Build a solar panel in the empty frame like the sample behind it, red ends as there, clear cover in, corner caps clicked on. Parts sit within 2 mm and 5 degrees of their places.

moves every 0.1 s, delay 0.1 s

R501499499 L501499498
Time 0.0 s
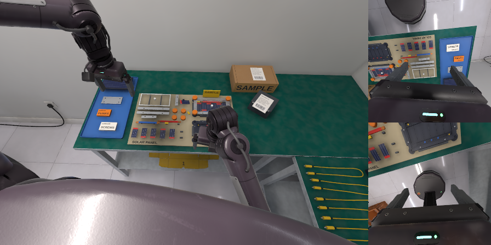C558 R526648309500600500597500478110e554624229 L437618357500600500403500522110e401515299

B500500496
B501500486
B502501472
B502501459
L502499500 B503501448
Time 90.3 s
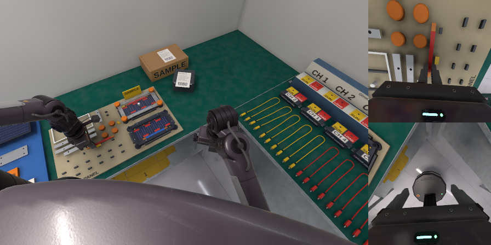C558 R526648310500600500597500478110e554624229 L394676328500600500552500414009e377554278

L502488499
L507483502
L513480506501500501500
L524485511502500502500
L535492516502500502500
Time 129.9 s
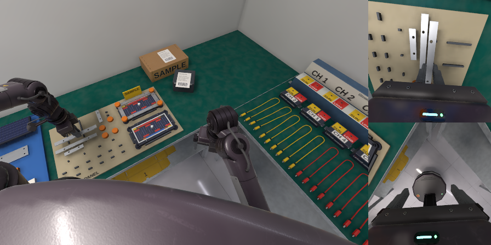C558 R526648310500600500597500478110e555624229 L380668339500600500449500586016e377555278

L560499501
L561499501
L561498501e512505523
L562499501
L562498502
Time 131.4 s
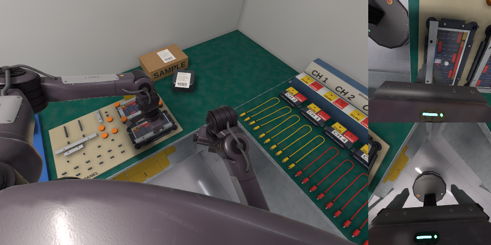C558 R526648309500600500597500478110e554624229 L469668341500600500448500586016e408568312

L500504499
hold
L501500499
hold
hold
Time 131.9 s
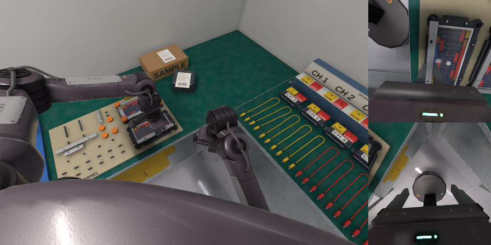C558 R526648309500600500597500478110e554624229 L469670341500600500449500586016e409569312

hold
hold
hold
L500499499
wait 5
L500504499
L500509499
L501509498500500501500
L501506499
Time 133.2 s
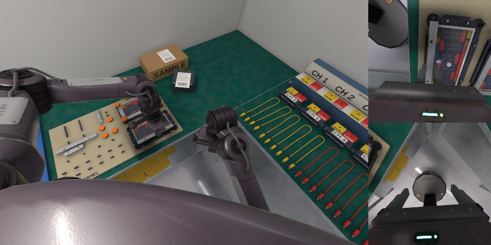C558 R526648309500600500597500478110e554624229 L469672341500600500449501586016e410570312

L500504499
L500502499
L501501499
L501501498
hold
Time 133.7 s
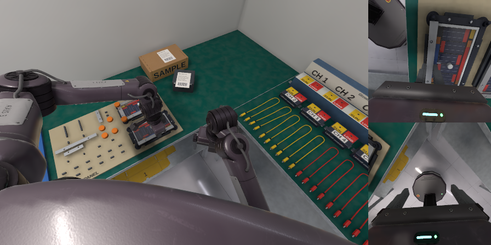C558 R526648309500600500597500478110e554624229 L469675342500600500448500586016e411571312

hold
hold
L500500499499500500510
L500500499499500500508
hold
hold
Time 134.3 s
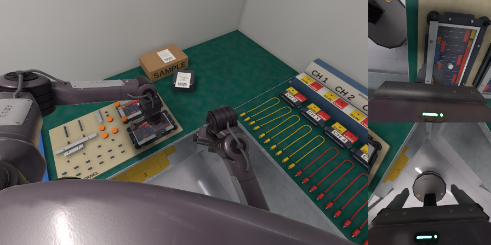C558 R526648310500600500597500478110e554624229 L469675342500600499448501586023e411571312

hold
hold
hold
hold
L501495499
L499489499
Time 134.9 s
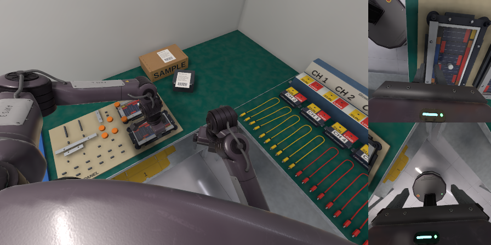C558 R526648309500600500597500478110e554624229 L469675341500600499448501586024e411571312

L492479498
L483473497
L469481496
L456494495e471489481
L445500494e467487475
